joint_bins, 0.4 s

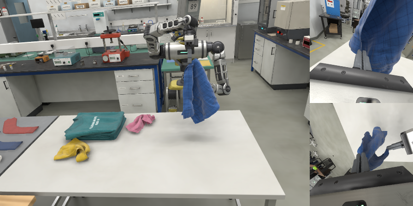R joints 126 1 -100 59 102 -88 150, 548 17 1257, 44 -2 -90, -90 5 -44, 2. L joints 19 11 -51 117 -52 -84 58, 489 98 1023, 94 30 -15, 30 -96 -2, 2. Torso joints 454. Base. Camera 1708 -7 1571, -90 -14 -42, -11 99 -8

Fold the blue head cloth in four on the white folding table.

131 138 123 143 133 131 131 7 123 169 149 170 200 153 103 0 129 128 128 128
